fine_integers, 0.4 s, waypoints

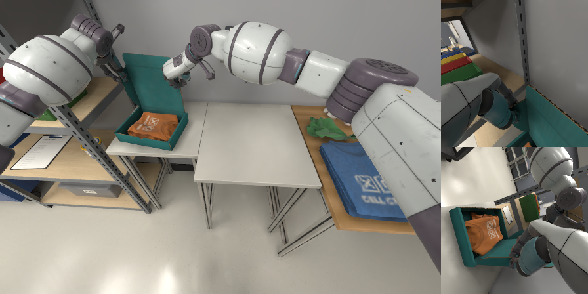R 896 180 239, 58 13 -80, -20 98 2, 0, tips 21 48 153, 29 65 154, 5 67 154. L 962 457 236, 31 -17 -94, -47 -88 0, 0, tips 22 -47 153, 30 -64 154, 6 -66 154. Base. Head 0 48. Camera 217 0 584, 67 0 -74, 0 -100 0
89553,18023,23912,-2390,24930,1059,0,2111,4791,15265,2921,6462,15406,504,6667,15402,96199,45689,23551,29145,-7327,5278,0,2171,-4741,15292,3046,-6428,15427,562,-6583,15412,0,0,0,5,8389

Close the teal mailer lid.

89328,17485,23987,-427,25035,339,0,2446,7328,14166,2858,4743,14649,595,5866,15002,95387,44158,23466,29671,-6076,5255,50,2470,-7402,14205,2872,-4892,14771,689,-5689,15025,1,-6,0,3,8388
